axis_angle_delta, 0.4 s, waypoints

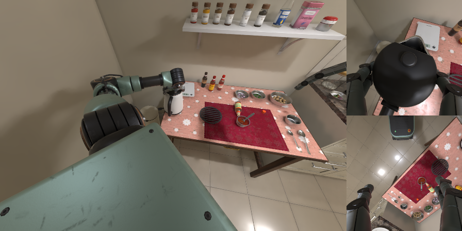R 624 14 519, 0 0 -100, 0 100 0, 126, tips 0 -75 146, 12 74 147, -12 74 147. L 460 586 234, 26 51 -82, 88 -47 -1, 111, tips 0 66 146, 12 -63 147, -12 -62 147. Camera 99 68 750, 36 52 -78, 82 -57 0

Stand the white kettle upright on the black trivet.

right position: 0.0 -0.1 -0.1; rotation: 0.80 -0.60 -0.07 0.1
left position: 5.8 -5.2 0.8; rotation: -0.02 0.02 -1.00 16.3; gripper: 9.6; thumb: 0.0 -3.7 0.2; index: 0.0 3.1 0.1; middle: 0.0 3.3 0.1
